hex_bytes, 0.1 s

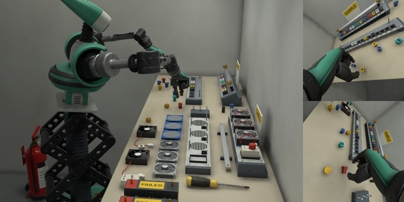R 144 574 1876, 13 99 -8, 48 1 88, 22, tips 15 21 124, 15 73 126, 7 43 74, -10 40 66, -21 39 60. L 35 501 2192, 0 100 0, -98 0 -18, 20, tips 15 -23 124, 15 -72 125, 7 -44 74, -10 -40 66, -21 -39 60. Base. Camera 1509, 0 31 95, 100 1 0

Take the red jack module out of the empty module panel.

7FF80C80F8797529C0C478008008008008008008008008008008008008008008008077FD7F78008037EBCA6800800800800800800800800800800800800800800800800800800
